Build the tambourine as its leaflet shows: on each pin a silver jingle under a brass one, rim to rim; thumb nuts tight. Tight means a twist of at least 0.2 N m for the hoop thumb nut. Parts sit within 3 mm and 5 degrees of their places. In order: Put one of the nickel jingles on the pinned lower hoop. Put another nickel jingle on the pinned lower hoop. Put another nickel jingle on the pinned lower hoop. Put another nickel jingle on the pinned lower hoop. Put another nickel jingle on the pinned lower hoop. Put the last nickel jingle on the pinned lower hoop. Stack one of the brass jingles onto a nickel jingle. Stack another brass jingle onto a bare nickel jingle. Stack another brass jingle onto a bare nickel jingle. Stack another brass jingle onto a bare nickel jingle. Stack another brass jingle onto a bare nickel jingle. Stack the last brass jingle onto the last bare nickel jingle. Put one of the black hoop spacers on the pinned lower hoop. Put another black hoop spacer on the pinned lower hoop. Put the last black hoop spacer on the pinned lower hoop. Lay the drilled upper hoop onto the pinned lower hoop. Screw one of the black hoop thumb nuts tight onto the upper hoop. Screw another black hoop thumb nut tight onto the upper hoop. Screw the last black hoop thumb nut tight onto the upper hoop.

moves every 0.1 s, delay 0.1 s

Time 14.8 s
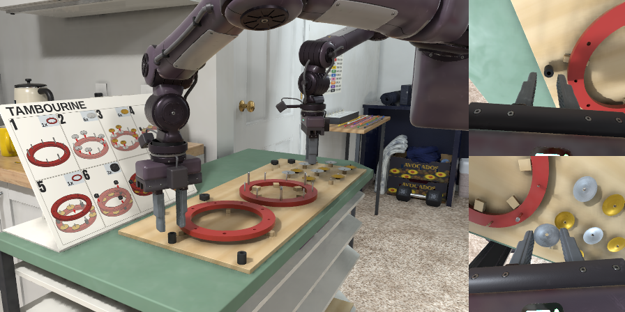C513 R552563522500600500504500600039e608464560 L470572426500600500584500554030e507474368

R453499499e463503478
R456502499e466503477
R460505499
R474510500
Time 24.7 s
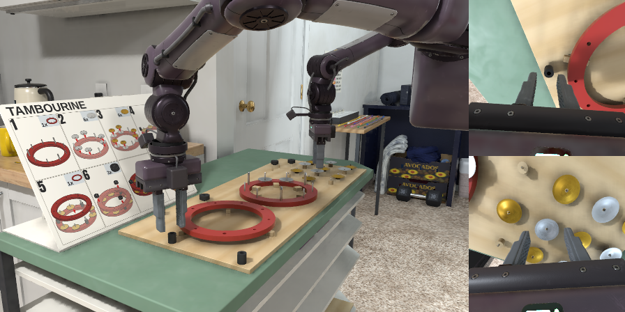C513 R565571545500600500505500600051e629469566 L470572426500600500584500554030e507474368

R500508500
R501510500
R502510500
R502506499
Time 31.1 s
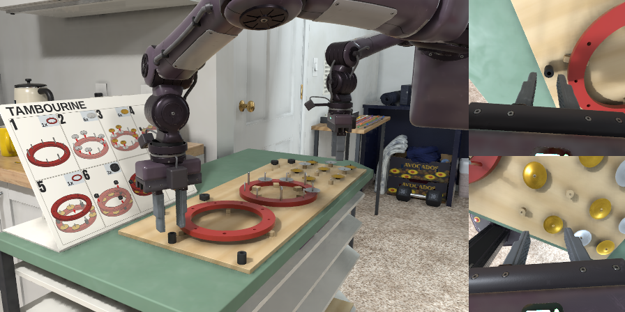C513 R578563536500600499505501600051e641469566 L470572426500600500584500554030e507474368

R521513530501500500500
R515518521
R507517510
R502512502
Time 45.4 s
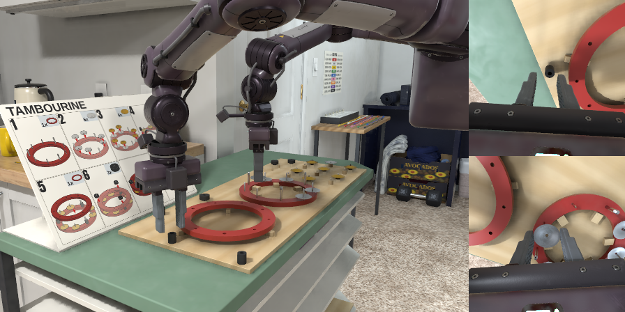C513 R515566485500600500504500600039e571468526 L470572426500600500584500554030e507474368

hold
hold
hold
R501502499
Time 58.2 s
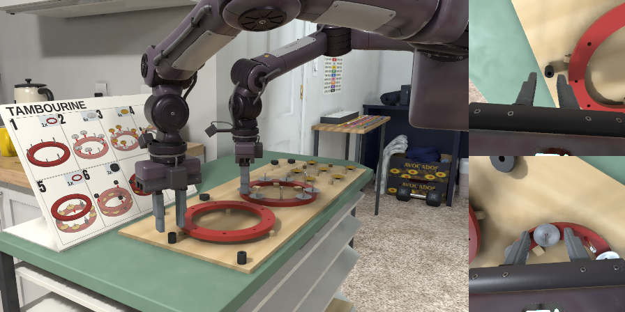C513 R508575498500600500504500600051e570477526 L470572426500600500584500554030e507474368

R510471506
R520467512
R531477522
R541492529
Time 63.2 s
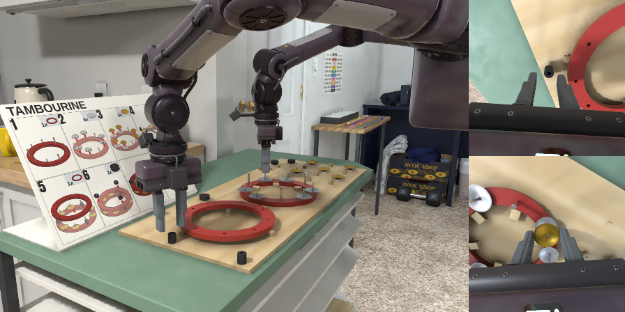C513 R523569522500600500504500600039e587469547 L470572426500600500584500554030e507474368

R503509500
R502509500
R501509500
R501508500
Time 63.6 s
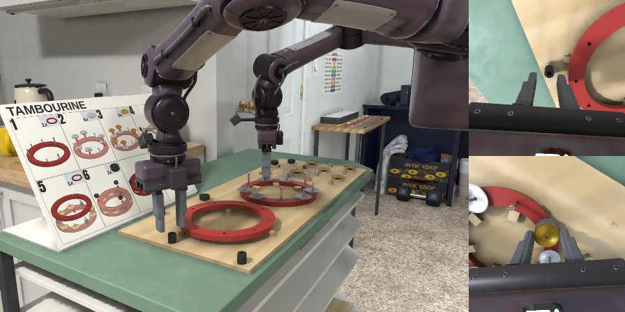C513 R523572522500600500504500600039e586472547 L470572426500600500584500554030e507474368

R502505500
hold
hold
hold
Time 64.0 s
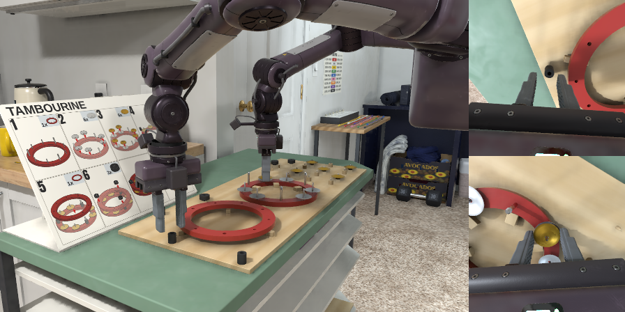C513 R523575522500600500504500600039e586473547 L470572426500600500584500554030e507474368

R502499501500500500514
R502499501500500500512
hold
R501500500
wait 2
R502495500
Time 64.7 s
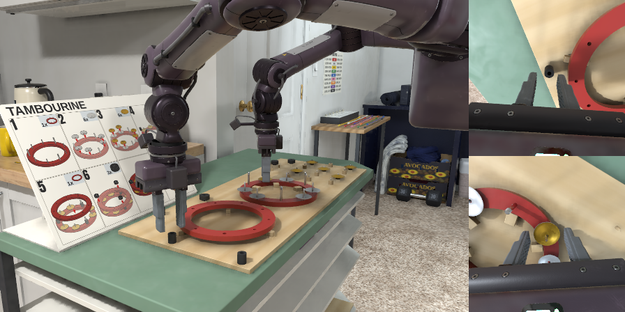C513 R523575522500600500504500600051e586473546 L470572426500600500584500554030e507474368

R502487500
R507477502
R516469504e515481510
R530473508e524482516
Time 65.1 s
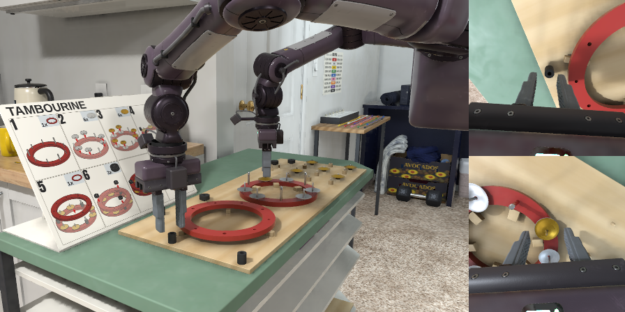C513 R524570522500600500504500600051e588470548 L470572426500600500584500554030e507474368

R544487512e533491522
R551498514e538499524
R552500515e541500522
R552500514e543500519
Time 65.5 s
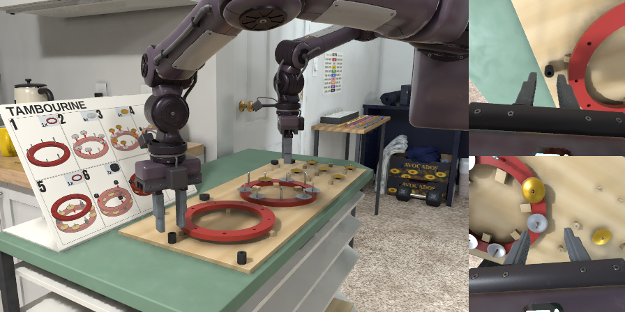C513 R541563526500600500504500600051e603465557 L470572426500600500584500554030e507474368

R552500513e545501516
R552500513
R552500514
R545507513
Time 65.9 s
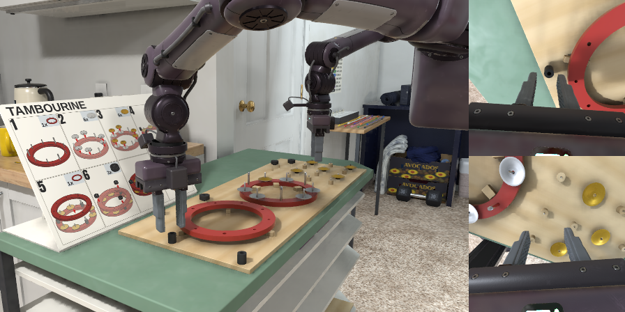C513 R564563532500600500504500600051e624466565 L470572426500600500584500554030e507474368

R533517509
R520523505
R509522502
R502515500
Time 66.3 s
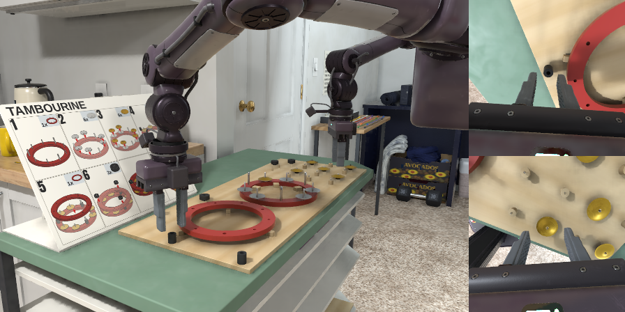C513 R579569536500600500504500600051e639471566 L470571426500600500584500554030e507474368

hold
hold
hold
hold
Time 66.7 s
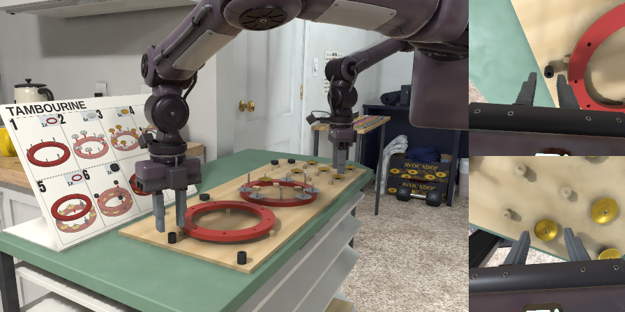C513 R579573536500600500504500600051e639472566 L470572426500600500584500554030e507474368

hold
R500500499
hold
hold
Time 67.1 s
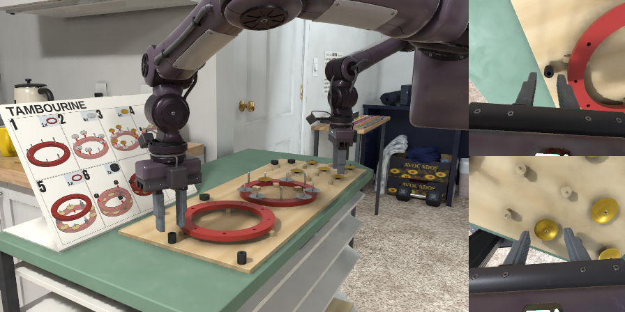C513 R579573536500600500504500600051e638472567 L470572426500600500584500554030e507474368

R501499500
hold
R501500500
R501504500
R501509499
R501511499
R501510500e498507501
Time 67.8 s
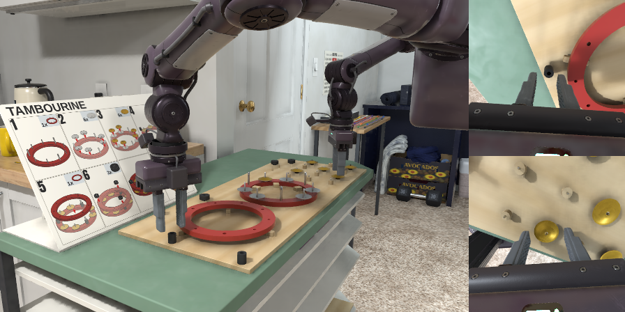C513 R579575536500600500504500600051e638473567 L470572426500600500584500554030e507474368

R501505500e501507501
Re499503500
hold
R501500499500500500482
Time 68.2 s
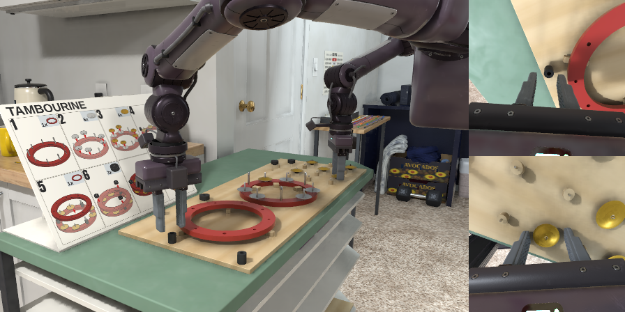C513 R579578536500600500504500600051e637475567 L470572426500600500584500554030e507474368

hold
hold
hold
hold
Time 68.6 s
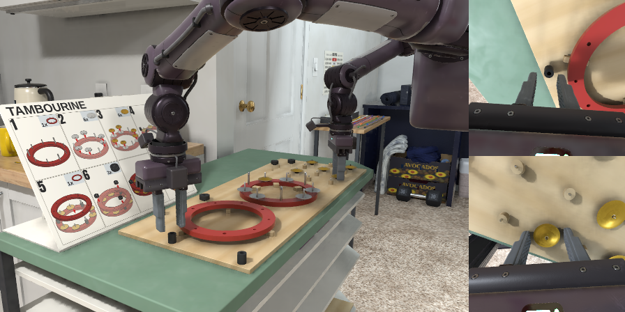C513 R579578536500600500504500600043e637475567 L470572426500600500584500554030e507474368

hold
R501498500
R501492500
R500483499500500501490
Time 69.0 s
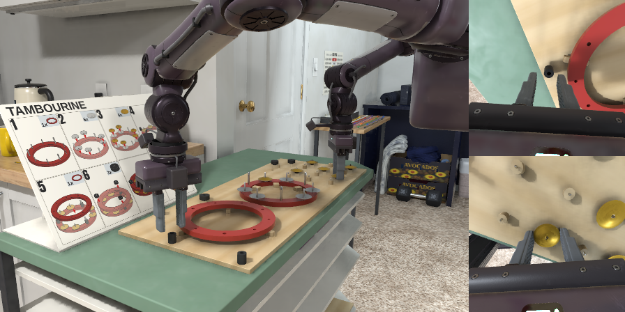C513 R579578536500600500504500600039e637475567 L470572426500600500584500554030e507474368

R499471499
R495463497
R479471491
R463486485e452486496
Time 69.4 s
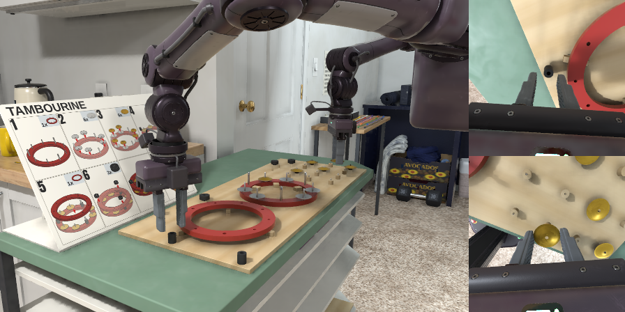C513 R577565535499600500504500600039e640472566 L470571426500600500584500554030e507474368

R455496482
R454499481
R455499482
R457499482
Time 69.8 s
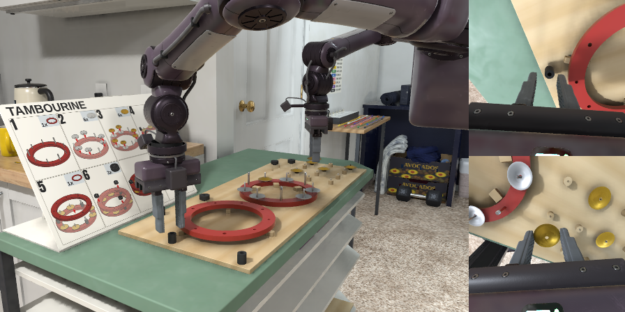C513 R556563528500600500504500600039e619468564 L469572426500600500584500554030e507474369

R461504483
R465509486e464503482
R478513492
R491513497
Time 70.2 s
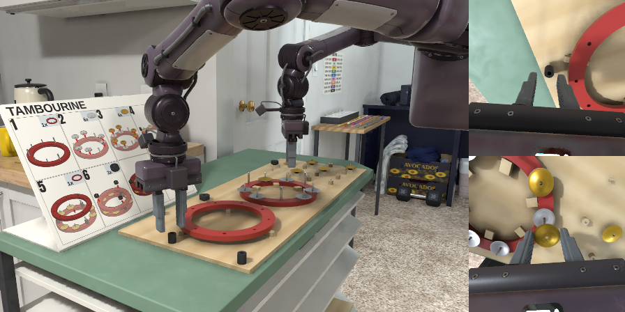C513 R539566521500600500504500600039e600469556 L470572426500600500584500554030e507474368

R500508500
hold
hold
hold
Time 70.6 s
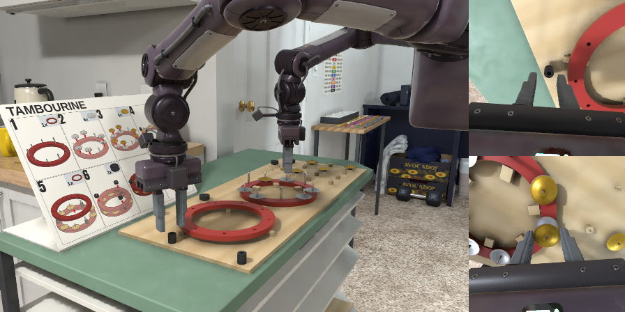C513 R538569521500600500504500600039e598471555 L470572426500600500584500554030e507474368

R501503500
R501506500
R502508500
R502508501
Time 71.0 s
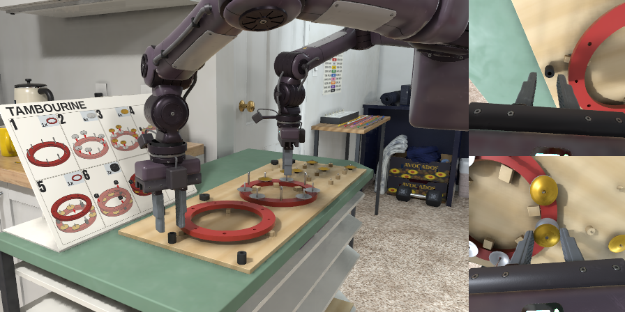C513 R538571521500600500504500600039e597471555 L470572426500600500584500554030e507474368

R502509501
R501509500
hold
R501501500
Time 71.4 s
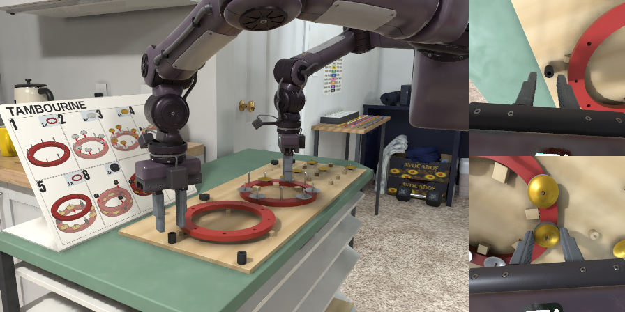C513 R538575521500600500504500600039e597474555 L470572426500600500584500554030e507474368

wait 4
R501499500500500500514
R501499500500500500512
hold
hold
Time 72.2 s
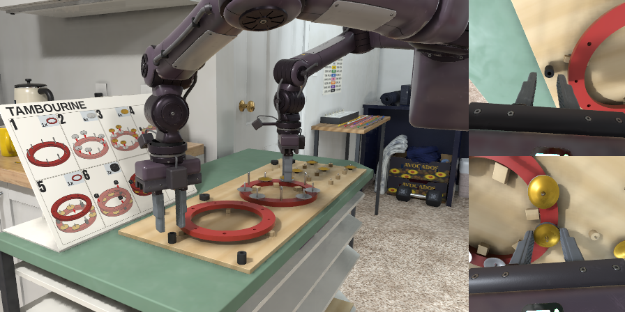C513 R538575521500600500504500600041e596474555 L470572426500600500584500554030e507474368

hold
hold
R502495500
R502487500
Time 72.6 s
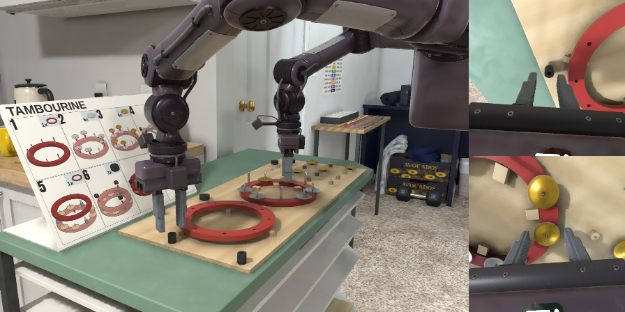C513 R538575521500600500504500600051e596474555 L470572426500600500584500554030e507474368

R504478506
R508470516
R513474529e522484510
R517488541
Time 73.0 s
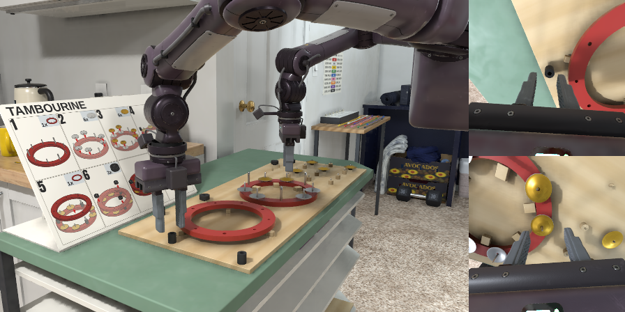C513 R539566524500600500504500600051e601470557 L470572426500600500584500554030e507474368

R520498548
R521501550
R518506544
R514516532e511505504
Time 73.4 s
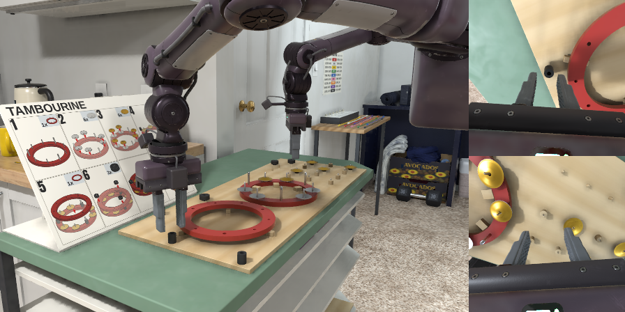C513 R547563544500600500504500600051e615468563 L470572426500600500584500554030e507474368

R509522519
R504521508
R502515502
R501506499
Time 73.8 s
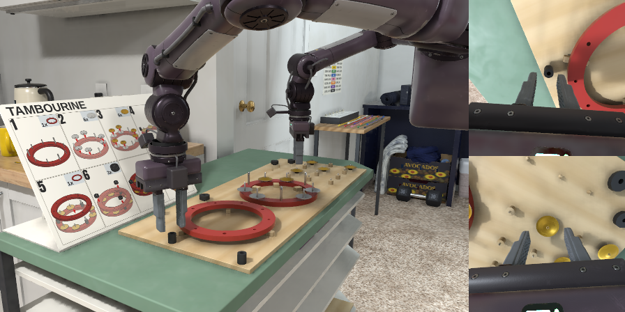C513 R552571554500600500504500600051e618471564 L470572426500600500584500554030e507474368

hold
hold
hold
R500504500
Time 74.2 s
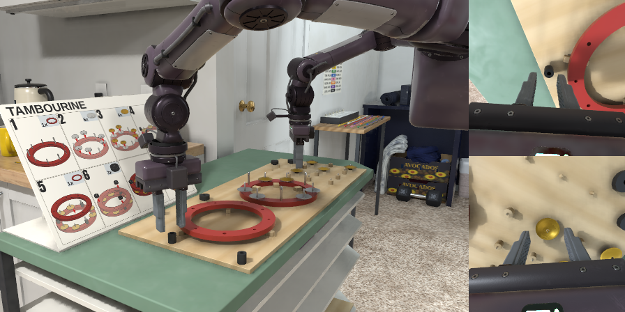C513 R552573553500600500504500600051e618472564 L470572426500600500584500554030e507474368

R500509501
R500511501
R500510500
R501506500
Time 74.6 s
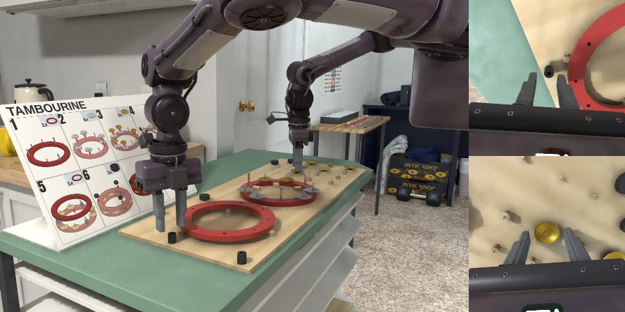C513 R551576554500600500504500600051e617473564 L470572426500600500584500554030e507474368

hold
hold
R501499499500500500482
hold
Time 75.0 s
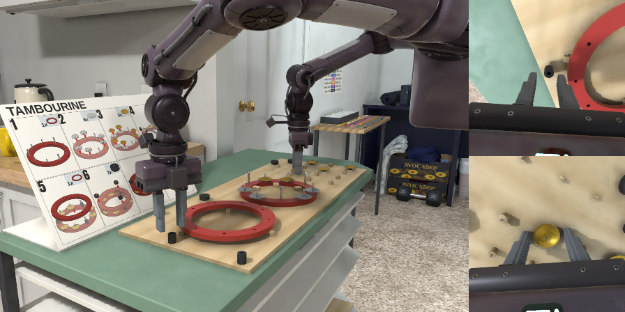C513 R551578554500600500504500600051e617474564 L470572426500600500584500554030e507474368

R501499500
hold
hold
hold
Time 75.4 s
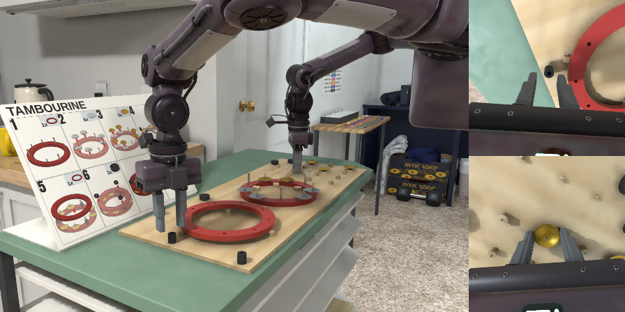C513 R551578554500600500504500600039e616474564 L470572426500600500584500554030e507474368

R501498500
R501492500
R501482499500500500490
R501469496
R502461489e504482499
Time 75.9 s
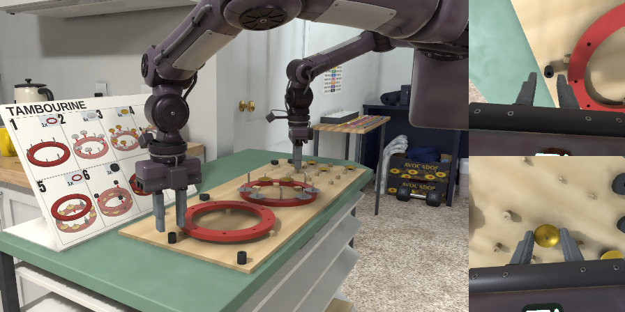C513 R551573554500600500504500600039e618473564 L470572426500600500584500554030e507474368

R502472473e496486497
R502488456e488495496
R502497449e481499494
R501499448e478500493
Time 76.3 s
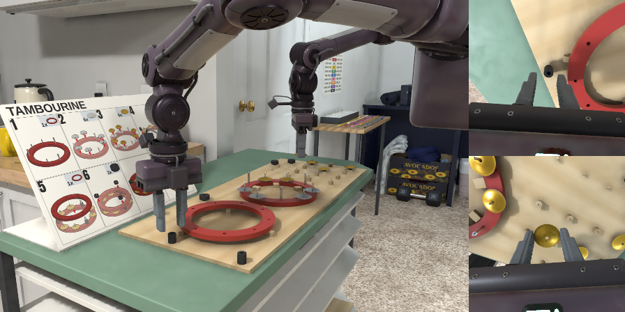C513 R551563540500600500504500600039e617467563 L470572426500600500584500554030e507474368

R502500447e475501491
R503500448
R502499448e470496485
R502500449e467490480
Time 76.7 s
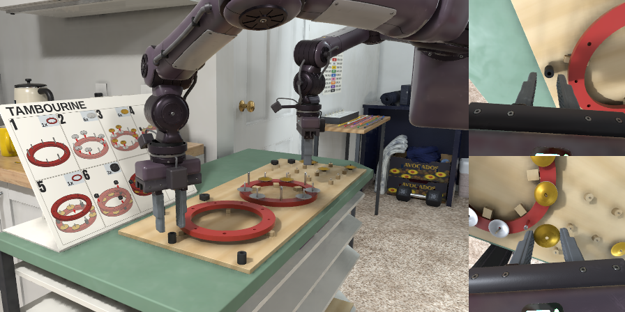C513 R551563517500600500504500600039e607467560 L470572426500600500584500554030e507474368

R502504453e468497480
R502508459e471505481
R502513474
R502514489
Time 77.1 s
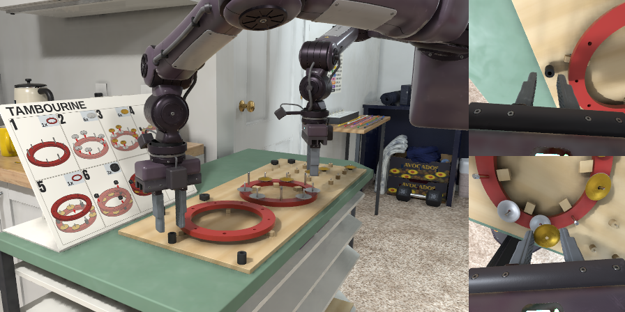C513 R551565497500600500504500600039e593466551 L470572426500600500584500554030e507474368

R502509497
hold
hold
hold
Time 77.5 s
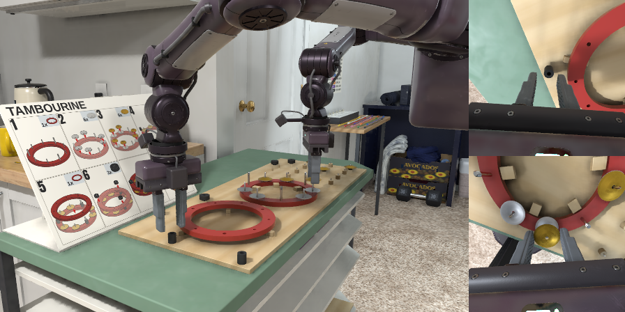C513 R551569496500600500504500600039e590468550 L470572426500600500584500554030e507474368

R501502500
R500506501
R501508501
R502509500
